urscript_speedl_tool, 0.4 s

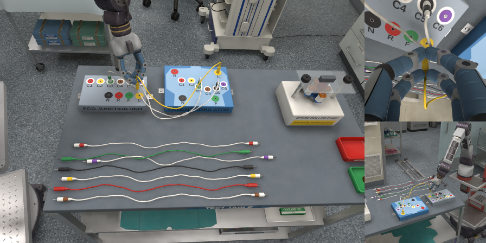R -113 649 593, 20 93 -31, 85 0 53, 0, tips 18 -5 147, 18 6 147, -18 8 147, -18 -8 147. Base. Camera 767, 6 84 55, 100 -8 0

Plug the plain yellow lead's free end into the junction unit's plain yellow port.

speedl(in_tool([0.003, -0.018, 0.003, 0.00, 0.04, 0.00]), a=5)
rq_move(255)
set_thumb([0.000, 0.000, 0.000])
set_index([0.000, 0.000, 0.000])
set_middle([0.000, 0.000, 0.000])
set_ring([0.000, 0.000, 0.000])
set_base([0.000, 0.000, 0.000])
